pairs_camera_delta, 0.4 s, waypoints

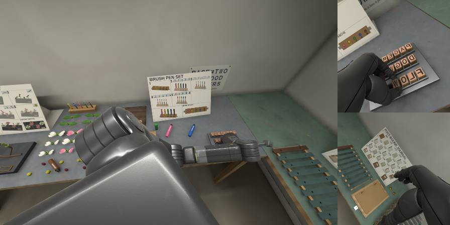R 604 254 28, 0 66 75, 84 -41 36, 96, tips 15 -12 123, 21 106 124, 4 106 125, -13 107 122, -28 104 102. L 346 188 679, 19 63 76, 13 75 -65, 5, tips 15 -32 124, 15 -61 125, 7 -45 63, -10 -42 56, -22 -41 51. Base. Head 57 48. Camera 671, 0 -66 -75

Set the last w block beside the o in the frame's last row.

R: position x=+0 y=+0 z=+0 rotation rx=-0.1 ry=+0.0 rz=+0.0 | L: position x=+0 y=+2 z=+2 grip=+1 thumb thumb_x=+0 thumb_y=+1 thumb_z=+0 index index_x=+0 index_y=-1 index_z=+0 middle middle_x=+0 middle_y=+0 middle_z=+0 ring ring_x=+0 ring_y=+0 ring_z=+0 little little_x=+1 little_y=+1 little_z=+0 | base forward=+0 left=-1 turn_left=-0.1
